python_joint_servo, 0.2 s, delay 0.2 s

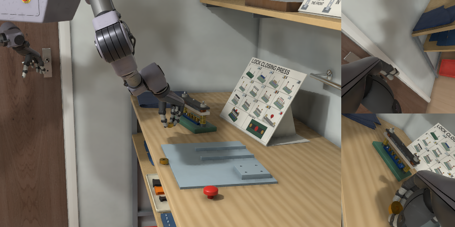R joints -54 40 119 -11 -35 59, 227 -415 79, -1 -1 -100, 98 -22 0, 22, tips 15 28 124, 22 66 125, 5 65 125, -12 41 57, -27 38 53. L joints -34 33 137 11 -63 26, 320 340 175, 0 0 -100, -100 0 0, 96, tips 15 12 123, 26 -105 124, 5 -106 125, -16 -106 122, -40 -102 103. Torso joints 605. Base. Camera -1264 -1224 589, 85 46 -27, 48 -88 1
right.servo_j([-0.942, 0.696, 2.076, -0.187, -0.603, 1.023])
right.gripper.move(0.022)
right.move_thumb(0.015, 0.028, 0.124)
right.move_index(0.022, 0.066, 0.125)
right.move_middle(0.005, 0.065, 0.125)
right.move_ring(-0.012, 0.041, 0.057)
right.move_little(-0.027, 0.038, 0.053)
left.servo_j([-0.592, 0.573, 2.388, 0.199, -1.108, 0.457])
left.gripper.move(0.096)
left.move_thumb(0.015, 0.012, 0.123)
left.move_index(0.026, -0.105, 0.124)
left.move_middle(0.005, -0.106, 0.125)
left.move_ring(-0.016, -0.106, 0.122)
left.move_little(-0.040, -0.102, 0.103)
torso.move(0.605)
base.move(0.000, 0.000, 0.000)

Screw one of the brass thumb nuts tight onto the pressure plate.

right.servo_j([-0.833, 0.824, 2.135, 0.192, -0.607, 0.589])
right.gripper.move(0.008)
right.move_thumb(0.016, 0.044, 0.120)
right.move_index(0.021, 0.057, 0.122)
right.move_middle(0.005, 0.057, 0.122)
right.move_ring(-0.012, 0.043, 0.056)
right.move_little(-0.027, 0.040, 0.050)
